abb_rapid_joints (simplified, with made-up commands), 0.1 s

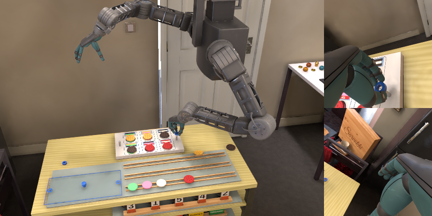R joints 107 18 -92 80 -108 79 -116, 637 -9 488, 0 0 -100, 100 0 0, 96, tips 15 -12 123, 21 106 124, 4 106 125, -13 107 122. L joints -33 38 -26 136 26 -53 -22, 219 108 75, 0 1 -100, -49 87 0, 18, tips 15 -30 124, 24 -63 126, 6 -64 125, -10 -42 60. Torso joints 565. Base. Camera 512 1425 1095, -13 -83 -54, -99 16 -1
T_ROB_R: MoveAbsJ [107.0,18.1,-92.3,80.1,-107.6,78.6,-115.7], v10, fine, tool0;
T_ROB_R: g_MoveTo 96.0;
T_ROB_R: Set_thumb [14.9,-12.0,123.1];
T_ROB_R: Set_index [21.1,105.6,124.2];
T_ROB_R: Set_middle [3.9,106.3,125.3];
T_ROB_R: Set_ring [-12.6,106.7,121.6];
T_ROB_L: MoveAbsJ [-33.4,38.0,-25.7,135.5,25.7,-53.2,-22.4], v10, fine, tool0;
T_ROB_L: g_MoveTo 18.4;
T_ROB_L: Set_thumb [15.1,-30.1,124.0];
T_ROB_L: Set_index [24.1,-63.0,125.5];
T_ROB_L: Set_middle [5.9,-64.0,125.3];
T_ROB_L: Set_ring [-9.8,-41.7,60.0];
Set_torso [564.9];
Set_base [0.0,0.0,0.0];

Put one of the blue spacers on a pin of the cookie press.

T_ROB_L: MoveAbsJ [-33.2,38.0,-25.8,134.8,26.0,-52.8,-22.7], v30, fine, tool0;
T_ROB_L: g_MoveTo 3.6;
T_ROB_L: Set_thumb [14.9,-34.8,123.0];
T_ROB_L: Set_index [24.1,-61.5,125.1];
T_ROB_L: Set_middle [5.6,-62.0,124.8];
T_ROB_L: Set_ring [-9.8,-41.9,59.7];
Set_base [-0.1,0.0,0.0];
